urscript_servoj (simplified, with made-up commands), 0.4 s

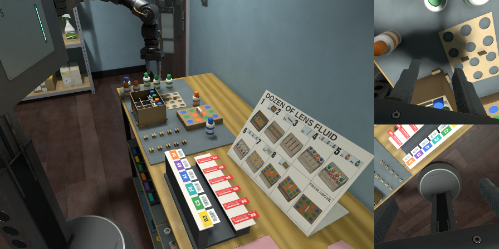R joints 151 -3 -146 91 -27 59 -172, 521 -81 562, 0 0 -100, 0 -100 0, 110. L joints 79 89 -107 97 -62 -3 -3, 313 630 162, 0 -1 -100, 98 -18 0, 44. Torso joints 889. Base. Camera 599 -632 730, -7 81 -58, 100 9 1
right: servoj([2.6284, -0.0542, -2.5490, 1.5962, -0.4768, 1.0325, -3.0085])
right: rq_move(0)
left: servoj([1.3828, 1.5459, -1.8707, 1.6905, -1.0848, -0.0563, -0.0465])
left: rq_move(153)
set_torso([0.889])
set_base([0.000, 0.000, 0.0000])

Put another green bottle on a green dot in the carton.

right: servoj([2.6278, -0.0548, -2.5496, 1.5951, -0.4769, 1.0333, -3.0090])
left: servoj([1.3129, 1.5131, -1.8741, 1.3546, -1.0174, 0.0958, -0.1953])
set_base([0.000, 0.000, -0.0003])
